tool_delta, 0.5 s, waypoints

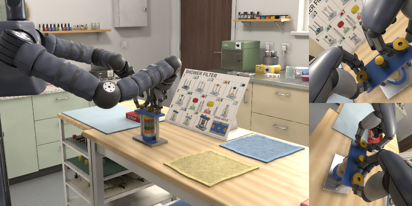R 6 363 1431, 0 100 0, -42 0 91, 21, tips 15 29 124, 24 66 125, 6 65 124, -10 42 56, -22 42 51. L -63 363 1516, 0 100 0, -87 0 -49, 20, tips 15 -29 124, 23 -63 125, 5 -65 125, -11 -43 56, -22 -42 51. Base. Camera 1370, 0 23 97, 100 2 0

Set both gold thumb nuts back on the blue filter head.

R500501502500500612485t505528489i498484495m500488495r500500500l501499501 L498499502500500612485t503473489i498515495m501513495r500500500l501501501 B501500500
